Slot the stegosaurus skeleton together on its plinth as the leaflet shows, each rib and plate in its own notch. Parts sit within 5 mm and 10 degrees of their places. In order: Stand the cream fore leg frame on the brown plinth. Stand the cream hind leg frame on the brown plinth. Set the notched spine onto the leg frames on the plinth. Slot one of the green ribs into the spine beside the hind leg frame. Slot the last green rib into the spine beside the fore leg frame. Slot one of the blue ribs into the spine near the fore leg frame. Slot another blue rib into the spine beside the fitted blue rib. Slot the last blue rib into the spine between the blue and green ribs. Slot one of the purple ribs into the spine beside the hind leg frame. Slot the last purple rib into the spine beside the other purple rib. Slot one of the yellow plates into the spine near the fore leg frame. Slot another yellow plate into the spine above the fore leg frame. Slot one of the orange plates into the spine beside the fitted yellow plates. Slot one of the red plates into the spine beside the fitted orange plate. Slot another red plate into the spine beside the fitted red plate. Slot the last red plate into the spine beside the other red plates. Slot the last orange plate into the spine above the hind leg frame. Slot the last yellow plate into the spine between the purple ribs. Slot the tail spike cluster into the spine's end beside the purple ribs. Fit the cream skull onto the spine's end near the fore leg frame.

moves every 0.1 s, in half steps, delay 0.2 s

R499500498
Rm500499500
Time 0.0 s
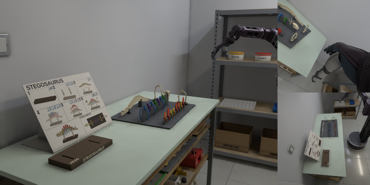C513 R636544694500600500414500550081t513490603i518589604m503590605r489590602l476588586e723508694

Ri498500500m500484499r500491501l500498501
R501498498i496500500m500463488r500464495l502480506
Ri496500500m501452468r502446473l505455497
Ri497500500m502464463r502456456l506448473
Rm502483472l504466460
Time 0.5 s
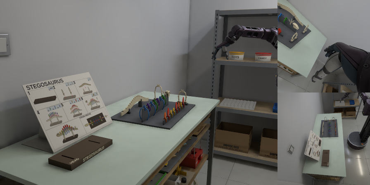C513 R636544695500600500414500550074t513490603i515589604m503563600r489567602l477576590e723508694

Rm501496488
Rm500499494l500500487
Rt500501500i500499500m500500496r500500495l500501495
R497500495t500512501i500489501
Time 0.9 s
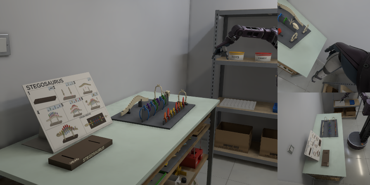C513 R636544695500600500414500550061t513489603i513589604m505537565r491533559l482532552e723508694

R494502494t500514501i500486501
R476508489t500514501i500485501
R455518482500498500500t500512500i500487500
R428528474t500513500i500487500
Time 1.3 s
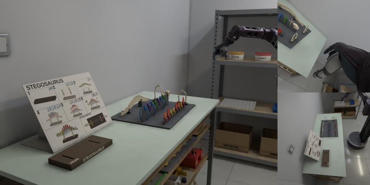C513 R635544694500600500414500550043t513501604i513577605m505537563r491533555l482533550e723507694

R407538468t500513500i500488500
R395544462502498501500t500504500i500496500
R393546461502496501500t501515497i501485497m500500498r500501498l501500499e391490481
R393548459t500502500i500498500m499500500r500501500l501500500e391496475
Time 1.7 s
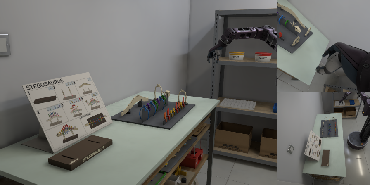C513 R618552688501600500413501549020t513516605i513561605m505537562r491533555l482533550e705504693

R395548460499496502500m500500501r500500501e392508471
R395550460t500510498i501491498m500500499r500500499l500500499e393520467
R395552462t499499500i499502500m501500500r500500501l500500501e395528462
R398556463501498502500t500499500e400536457
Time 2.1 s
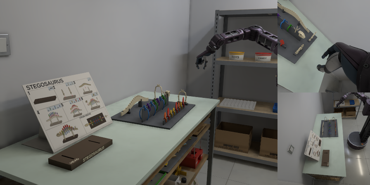C513 R597561681501600500412501547013t513521604i513556605m505537562r492534555l482533549e682504687

R400558463501496502500t500494501m500500501r500500501e404546452
R410562466e415552451
R425564471501498502500e428554455
R450558480e448544465
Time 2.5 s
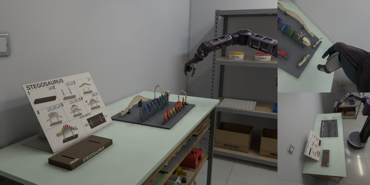C513 R578573674501600500411501545015t513520604i513559605m505537562r492534556l482533550e663513678

R472550489
R489540495
R499528498
R501514498
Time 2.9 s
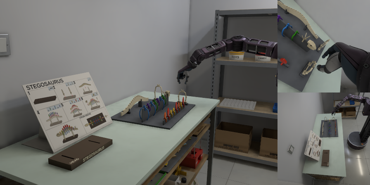C513 R571584672500600500411500545016t513520604i513559605m505537562r492534556l482533550e656520673

R501508498
hold
hold
hold
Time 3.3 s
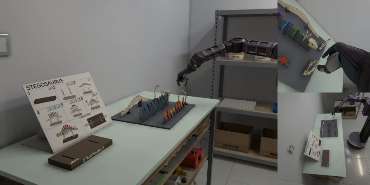C513 R571586672500600500411500545016t513520604i513559605m505537562r492534556l482533550e656522673

hold
hold
R501498496
R501496496
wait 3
R501504496
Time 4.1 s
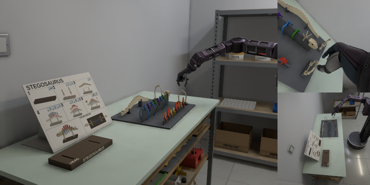C513 R571586672500600500411500545016t513520604i513559605m505537562r492534556l482533550e656521673

R503510497
R502522499500498500500
R502530499
R502530499
R502524499
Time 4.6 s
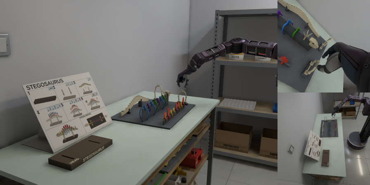C513 R571589672500600500410500544016t513520604i513559605m505537562r492534556l482533550e656524673

R501512498
R501506498
hold
hold
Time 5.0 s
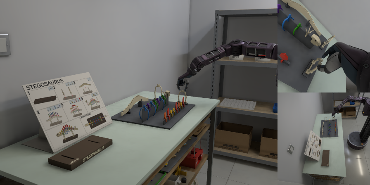C513 R571593672500600500410500544016t513520604i513559605m505537562r492534556l482533550e655526673

Rt500505500i500496500
hold
hold
Rt500504500i500496500
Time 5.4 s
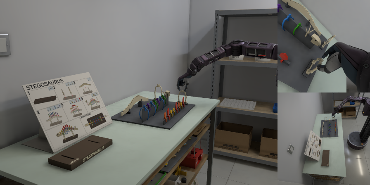C513 R571593672500600500410500544011t513523604i513557605m505537562r492534556l482533550e655526673

Ri500496500
Rt500503500
Rt500504500i501496500
Rt500501500i500498500
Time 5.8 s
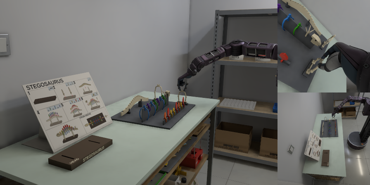C513 R571593672500600500410500544006t513526604i513553605m505537562r492534556l482533550e655526673

Rt500505498i501494498m500500499r500500499l500500499
Rt501510497i502490497m500500497r500500497l500500498
hold
Rt501510497i501491497m500500497l501500498
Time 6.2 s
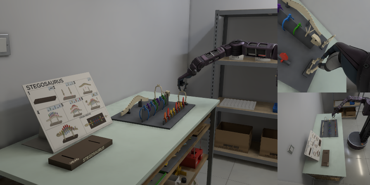C513 R571593672500600500410500544004t513527604i514551605m505537560r492534554l482533549e655526673

Rm500500497r500500498l501500498
Rr500500498
Rm500500497r500500498l500500498
hold
R501496496m500500497r500500498l500500498
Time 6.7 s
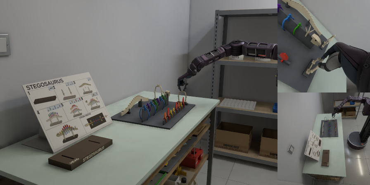C513 R571593672500600500410500544004t513527604i513551605m505537557r492534551l482533547e655526673

R501494496
R501482496
R501468498m500501498r500501498l500501498
R501444502501502498500
R505420510501506498500e513456504
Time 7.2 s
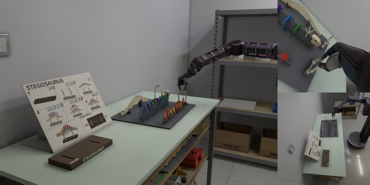C513 R571591672500600500410500544004t513527604i513551605m506537554r492533549l482533545e656524673

R514406523499514498500e517446505
R521406540497522497500e523446507
R526416552497530497500r500501499l500501500
R528424561497534497500
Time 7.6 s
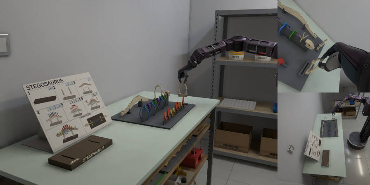C513 R573576675501600499413501550005t513527604i513551605m506538553r492534548l482534543e659515674

R527438556497532497500
R520454544497524497500
R515472527499516498500
R509484513
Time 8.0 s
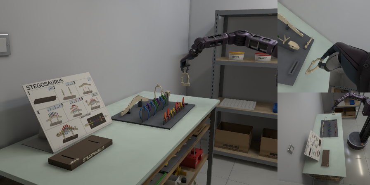C513 R578562687502600496426504567005t513528604i513551605m506538553r492535547l482535543e662510676

R503492503500504500500
R500496500
hold
R501500496
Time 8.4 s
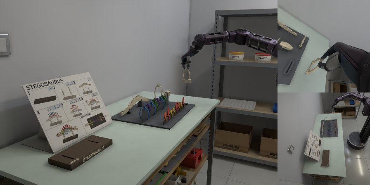C513 R579560690503600495430505571005t513528604i513551605m506538553r492535547l482535543e663509676

hold
hold
hold
B501503502
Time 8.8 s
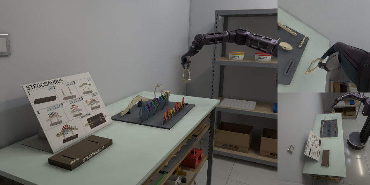C513 R579560690503600495430505571005t513528604i513551605m506538553r492535547l482535543e663509676

B504508505
B507515508
B510521512
B512527515
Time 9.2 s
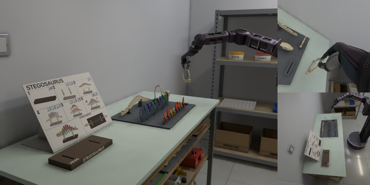C513 R577559687502600495429505570005t513528604i513551605m506538553r492535547l482535543e659509673

B515532519
B517538522
B519543524
B521549527
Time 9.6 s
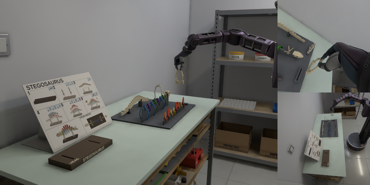C513 R561560673503600495426505567005t513528604i513551605m506538553r492535547l482535543e642509662

B523553530
B525557532
B526559534
B528563536
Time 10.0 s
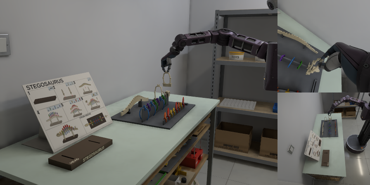C513 R535560647503600496421505561005t513528604i513551605m506538553r492535547l482535543e616509642

B528565537
B529568538
B529568538
B530570540
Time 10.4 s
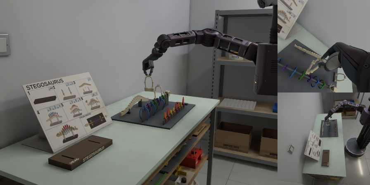C513 R509560616504600496415505553005t513528604i513551605m506538553r492535547l482535543e594509621

B530569540
B529568539
B529568538
B529567537
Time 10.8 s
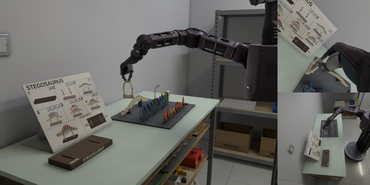C513 R481560573504600497410505543005t513528604i513551605m506538553r492535547l482535543e565509589

B529565537
B527562535
B525558533
B524555531
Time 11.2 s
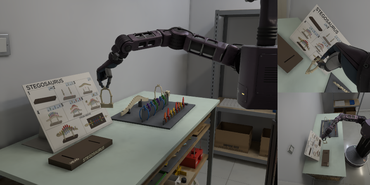C513 R456560525505600497405505532005t513528604i513551605m506538553r492535547l482535543e535509546

B522551529
B520546526
B518541523
B516535520
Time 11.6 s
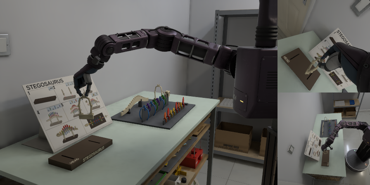C513 R443560488505600498403505523005t513528604i513551605m506538553r492535547l482535543e520509518

B513529517
B511524514
B508518510
B506512507
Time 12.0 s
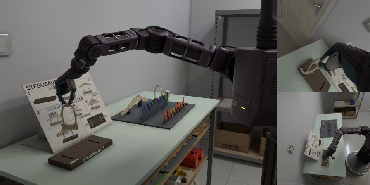C513 R436560464505600498402505518005t513528604i513551605m506538553r492535547l482535543e511509500

hold
hold
hold
hold
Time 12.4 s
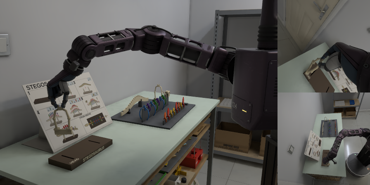C513 R434560456505600498401505516005t513528604i513551605m506538553r492535547l482535543e510509495

hold
hold
R502500501
R502502507500504500500
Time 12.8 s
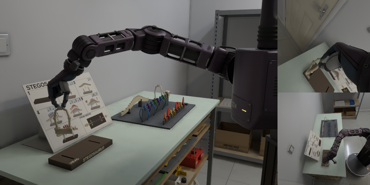C513 R434560457505600498401505516005t513528604i513551605m506538553r492535547l482535543e510509495

R499512518500510500500
R495522530501516498500
R492540548499526496500
R489554564499532496500
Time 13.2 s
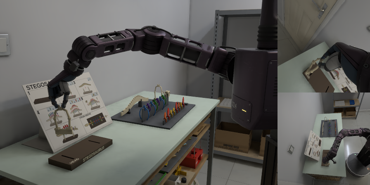C513 R434561459505600497402505519005t513528604i513551605m506538553r492535547l482535543e510509496

R487568569499534496500
R489574564499532496500
R493574544499524498500
R496566526500516500500e492532493
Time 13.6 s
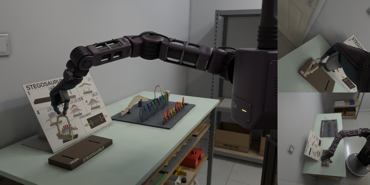C513 R431573472508600495409509540005t513528604i513551605m506538553r492535547l482535543e508518498

R501552511
R503538503
R504526499
R502516501
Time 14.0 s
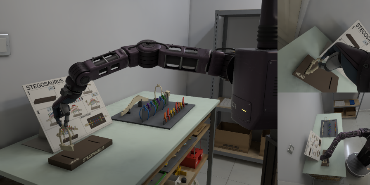C513 R430585477508600494413510548005t513528604i513551605m506538553r492535547l482535543e507523497

R501508498
hold
R503500497
hold
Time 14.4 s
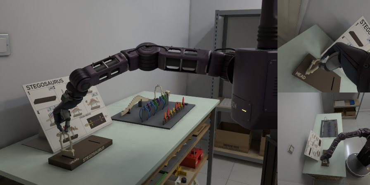C513 R430588477508600494413510548005t513528604i513551605m506538553r492535547l482535543e507525497

hold
hold
hold
hold
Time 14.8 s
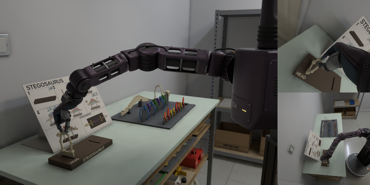C513 R430589477508600494413510548005t513528604i513551605m506538553r492535547l482535543e507525497

hold
hold
hold
hold
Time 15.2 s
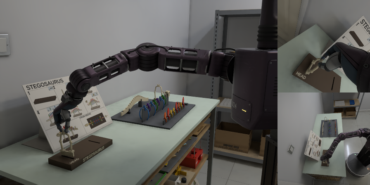C513 R430589477508600494413510548005t513528604i513551605m506538553r492535547l482535543e507525497

R500500500
R500502500502498501500
R500504500
R500504500502498501500
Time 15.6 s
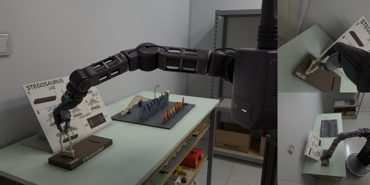C513 R430589477508600494413510548005t513528604i513551605m506538553r492535547l482535543e507525497

R500504500502498501500
R500504500
R502504499
R502504499
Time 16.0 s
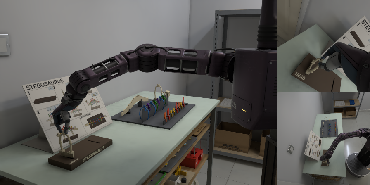C513 R429590477508600496412509547005t513528604i513551605m506538553r492535547l482535543e506526496

R505506497
R505506497
R507504496
R507504496
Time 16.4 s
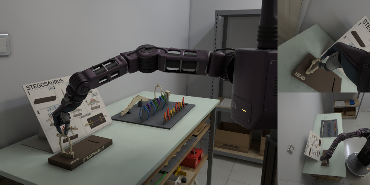C513 R429591477508600496412509547005t513528604i513551605m506538553r492535547l482535543e506527497

R510504495
R510504495
R507504496
R507504496
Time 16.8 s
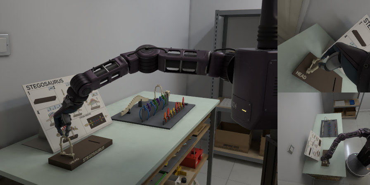C513 R430592477508600496412509547005t513527604i513551605m506538553r492535547l482535543e507526497

R506504495
R503502497
R503502497
hold
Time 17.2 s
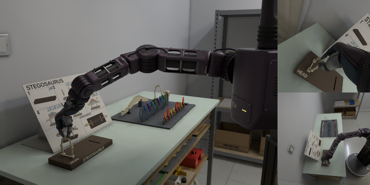C513 R431593476508600496412509547005t513527604i513551605m506538553r492535547l482535543e507526498

hold
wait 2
Rt501508498i501493498r500501500
Rt500503499i500497499
Rt500499500i500501500r500499500
